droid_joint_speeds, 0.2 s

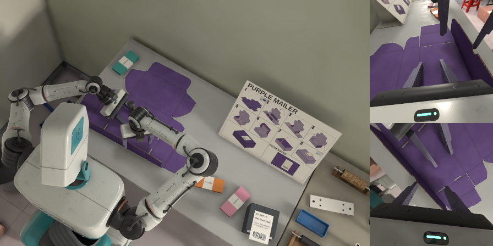R joints 125 23 -114 114 118 -68 37, 361 -55 72, 0 4 -100, 68 -73 -3, 91. L joints 54 40 -58 104 -84 62 -40, 449 1 19, 1 -77 -63, -100 -1 0, 56. Torso joints 216. Base. Camera -180 -405 1686, 40 13 -91, 48 -87 9

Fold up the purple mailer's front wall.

[-0.21, 0.66, -0.18, 0.15, -0.15, 0.60, 0.24, 0.30, 0.01, 0.00, 0.00, 0.00, 0.00, 0.01, 0.01, 0.56, -0.006, 0.000, 0.000, 0.00]
